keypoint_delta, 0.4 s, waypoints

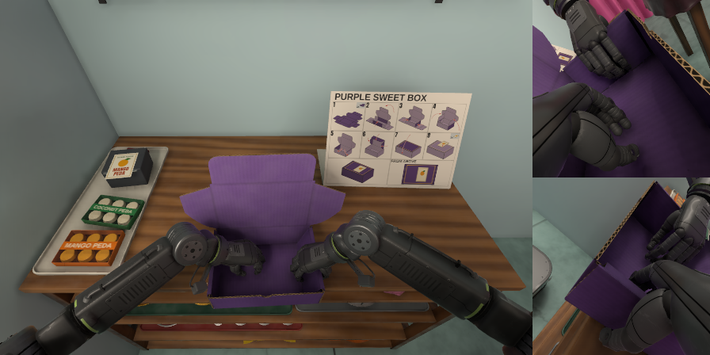R 112 608 252, 10 99 0, -99 10 2, 38, tips 13 16 104, 18 66 105, 3 67 105, -10 67 102, -23 64 91. L -42 614 268, 12 99 1, -96 12 -24, 19, tips 13 -24 104, 18 -55 106, 4 -56 105, -11 -56 102, -24 -58 91. Base. Camera 1471, 0 72 69, 100 0 0

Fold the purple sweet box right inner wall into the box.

R523497501448510501469491500t499504499i499493499m500495499r500498500l500497500 L499511499492500498509498502t503509502i500500500m500500500r500500501l500500500 B500500500
